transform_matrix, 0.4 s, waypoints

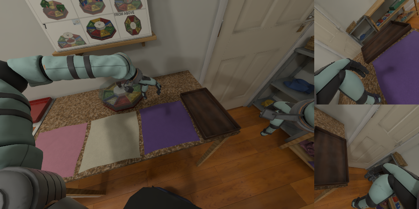R 459 -201 958, 0 0 -100, 98 -22 0, 57, tips 13 6 105, 18 74 106, 3 77 105. L 532 205 915, 0 0 -100, -70 71 0, 54, tips 13 -6 104, 18 -73 105, 3 -73 105. Base. Head 20 36. Camera 201 30 1265, 60 28 -75, 33 -94 -8
right matrix: 0.218 0.976 -0.003 0.459 0.976 -0.218 0.003 -0.201 0.002 -0.003 -1.000 0.958; gripper: 0.057; thumb: 0.013 0.006 0.105; index: 0.018 0.074 0.106; middle: 0.003 0.077 0.105
left matrix: -0.712 -0.702 -0.002 0.532 -0.702 0.712 0.002 0.205 0.000 0.003 -1.000 0.915; gripper: 0.054; thumb: 0.013 -0.006 0.104; index: 0.018 -0.073 0.105; middle: 0.003 -0.073 0.105
base: 0.000 0.000 0.000
head: 0.351 0.621

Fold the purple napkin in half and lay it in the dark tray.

right matrix: 0.458 0.889 -0.002 0.434 0.889 -0.458 0.002 -0.117 0.000 -0.003 -1.000 0.938; gripper: 0.044; thumb: 0.013 0.017 0.104; index: 0.018 0.066 0.105; middle: 0.003 0.069 0.104
left matrix: -0.761 -0.648 -0.003 0.538 -0.648 0.761 -0.006 0.197 0.006 -0.002 -1.000 0.906; gripper: 0.055; middle: 0.003 -0.074 0.105
